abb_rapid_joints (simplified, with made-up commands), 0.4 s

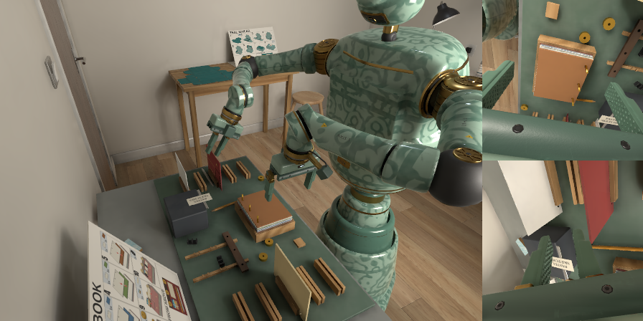R joints 80 51 -82 117 74 -91 5, 537 -220 172, 52 0 -85, -85 0 -52, 26. L joints 94 39 -89 113 119 -96 12, 442 111 206, 0 -18 -98, 100 -1 0, 110. Torso joints 308. Base. Camera 799 627 699, -33 -77 -54, -91 41 -2
T_ROB_R: MoveAbsJ [79.7,51.5,-82.4,116.8,74.3,-90.7,5.2], v10, fine, tool0;
T_ROB_R: g_MoveTo 25.9;
T_ROB_L: MoveAbsJ [94.5,39.1,-88.5,112.9,118.8,-96.5,12.3], v10, fine, tool0;
T_ROB_L: g_MoveTo 109.7;
Set_torso [308.5];
Set_base [0.0,0.0,0.0];

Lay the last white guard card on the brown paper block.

T_ROB_R: MoveAbsJ [86.6,41.7,-80.9,78.9,104.9,-97.8,-23.4], v400, fine, tool0;
T_ROB_L: MoveAbsJ [94.5,39.1,-88.5,112.9,118.9,-96.5,12.3], v10, fine, tool0;
T_ROB_L: g_MoveTo 110.0;
Set_base [0.1,0.1,0.0];
